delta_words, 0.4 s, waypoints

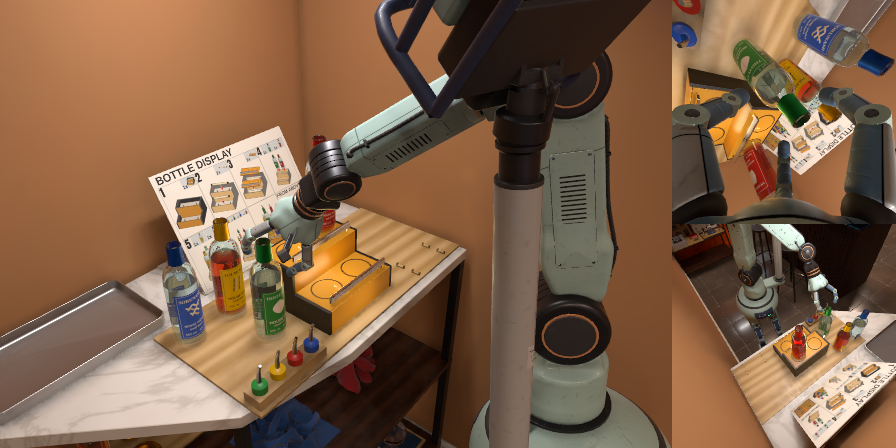R -120 567 870, -46 81 37, -62 -59 52, 87, tips 0 -52 146, 45 25 147, -45 26 147. Base. Camera 806, 0 51 86, 100 1 0

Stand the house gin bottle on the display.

R left 17 down 95 away 18 ccw 1 close 1t500501500i500500500m500500500 B500500500
